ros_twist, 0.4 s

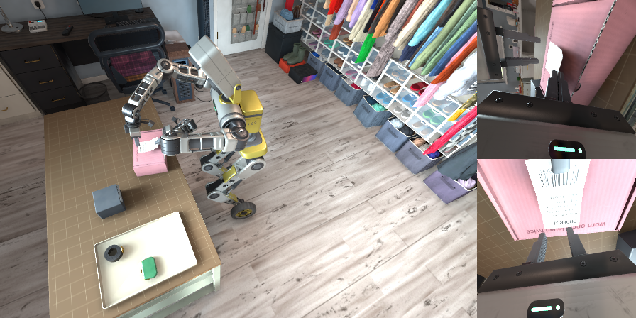R 537 -16 125, 13 0 -99, -10 99 -2, 39. L 435 1 107, 89 -1 -45, -45 0 -89, 0. Base. Camera 284 917 1104, -20 -57 -80, -97 25 6

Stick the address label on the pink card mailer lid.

right_twist: {linear: {x: -0.015, y: 0.039, z: -0.069}, angular: {x: 0.04, y: 0.00, z: -0.23}}
right_gripper: {position: 0.039}
left_twist: {linear: {x: -0.004, y: 0.001, z: -0.014}, angular: {x: -0.01, y: -0.05, z: 0.01}}
left_gripper: {position: 0.000}
cmd_vel: {linear: {x: 0.000, y: 0.000}, angular: {z: 0.000}}
